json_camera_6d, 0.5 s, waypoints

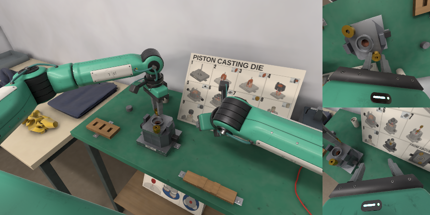R 165 53 678, -1 16 99, 99 -12 3, 70. L -14 8 809, 9 78 61, -54 -48 69, 25. Base. Camera 622, -9 -79 -61
{"right": {"position": [0.165, 0.053, 0.678], "rotation": [-0.126, -0.979, 0.158, 0.992, -0.124, 0.027], "gripper": 0.070}, "left": {"position": [-0.014, 0.008, 0.809], "rotation": [-0.836, 0.393, -0.382, -0.541, -0.480, 0.690], "gripper": 0.025}, "base": [0.000, 0.000, 0.000]}

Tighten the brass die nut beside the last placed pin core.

{"right": {"position": [0.165, 0.053, 0.678], "rotation": [-0.127, -0.979, 0.158, 0.992, -0.124, 0.027], "gripper": 0.070}, "left": {"position": [-0.015, 0.012, 0.810], "rotation": [-0.787, 0.426, -0.446, -0.612, -0.443, 0.655], "gripper": 0.035}, "base": [0.000, 0.000, 0.000]}
